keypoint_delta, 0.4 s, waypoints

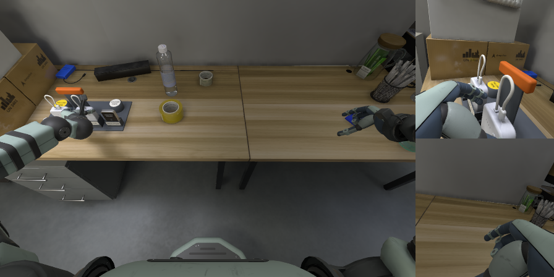R 402 440 348, -50 82 28, 50 1 86, 48, tips 12 -2 105, 12 81 105, 5 37 62, -9 34 55. L -491 557 501, -1 57 82, 100 1 1, 71, tips 13 1 105, 20 -82 105, 5 -82 105, -8 -37 47. Base. Head 0 56. Camera 1423, 0 83 56, 100 0 0

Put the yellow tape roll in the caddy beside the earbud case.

R500500499503500505498500497t500500500i500500500m500499499r500500500 L570456497513502497493502500t500507499i500496500m500495500r500502507 B500500500 E500499
